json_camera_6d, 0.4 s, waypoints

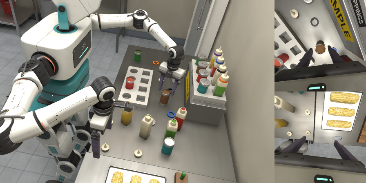R -132 185 868, -11 75 66, -21 63 -75, 128. L 168 -4 1306, -11 74 66, 85 41 -33, 68. Base. Camera 1780, 11 -75 -66
{"right": {"position": [-0.132, 0.185, 0.868], "rotation": [0.971, 0.222, -0.092, -0.215, 0.629, -0.747], "gripper": 0.128}, "left": {"position": [0.168, -0.004, 1.306], "rotation": [0.517, -0.525, 0.676, 0.849, 0.414, -0.327], "gripper": 0.068}, "base": [0.000, 0.000, 0.000]}

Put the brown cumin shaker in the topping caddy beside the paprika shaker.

{"right": {"position": [-0.132, 0.185, 0.868], "rotation": [0.971, 0.222, -0.091, -0.214, 0.629, -0.747], "gripper": 0.128}, "left": {"position": [0.165, 0.020, 1.327], "rotation": [0.515, -0.526, 0.677, 0.850, 0.415, -0.325], "gripper": 0.028}, "base": [0.000, 0.000, 0.000]}
